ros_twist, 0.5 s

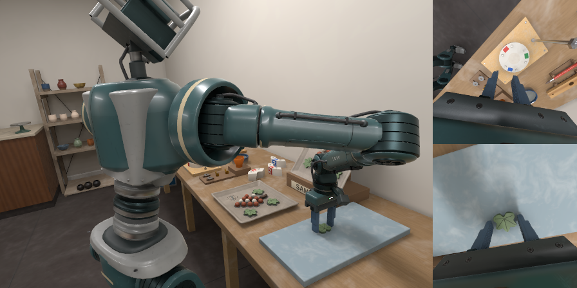R 399 -323 36, 0 1 -100, -92 40 0, 53. L 591 460 222, 1 -1 -100, 99 17 1, 30. Base. Camera -326 -569 528, 70 66 -27, 66 -75 -8

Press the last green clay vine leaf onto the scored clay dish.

right_twist: {linear: {x: 0.000, y: 0.000, z: -0.002}, angular: {x: 0.00, y: 0.00, z: 0.00}}
right_gripper: {position: 0.042}
left_twist: {linear: {x: 0.000, y: 0.000, z: 0.000}, angular: {x: 0.00, y: 0.00, z: 0.00}}
left_gripper: {position: 0.030}
cmd_vel: {linear: {x: 0.000, y: 0.000}, angular: {z: 0.000}}
